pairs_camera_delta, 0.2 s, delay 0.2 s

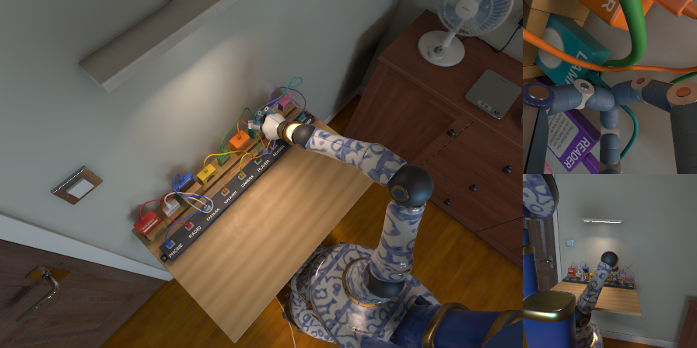R -20 -189 1105, -61 -31 73, -41 -67 -62, 0, tips 0 -4 130, 8 5 134, -8 5 135. Base. Camera 1052, 0 -39 -92

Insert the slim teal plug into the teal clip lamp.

position x=+0 y=-2 z=-4 rotation rx=-0.6 ry=+0.4 rz=-0.1 grip=+23 thumb thumb_x=+0 thumb_y=+15 thumb_z=-14 index index_x=-28 index_y=-16 index_z=-31 middle middle_x=+30 middle_y=-17 middle_z=-33 | base forward=+0 left=+0 turn_left=+0.0
